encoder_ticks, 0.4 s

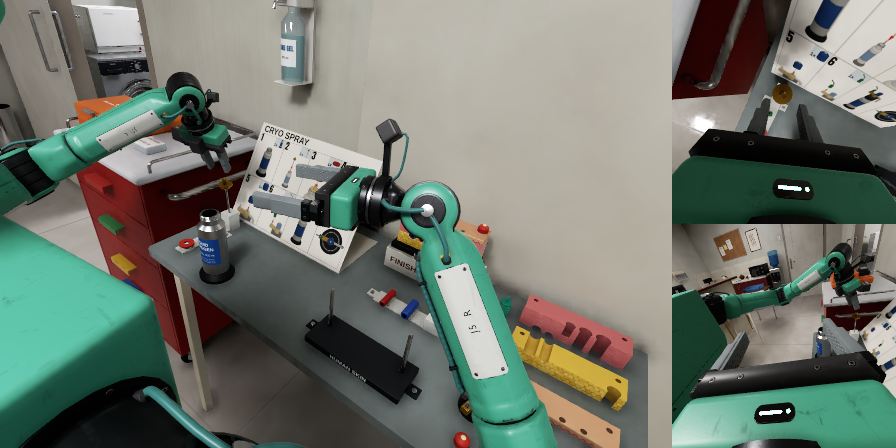R joints 46 37 -23 126 -63 59 -25, 434 -57 361, -11 99 -7, 99 10 -3, 110. L joints 71 47 -50 97 -118 100 44, 685 331 205, 37 4 -93, 13 -99 1, 40. Torso joints 545. Base. Camera 49 -330 591, 76 37 -53, 47 -88 7
2571,2467,1782,3482,1328,2716,1769,110,2852,2584,1474,3146,705,3189,2552,40,545,0,0,2048

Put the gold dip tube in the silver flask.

2572,2467,1782,3482,1328,2716,1769,110,2844,2582,1471,3136,699,3177,2546,40,545,0,0,2048
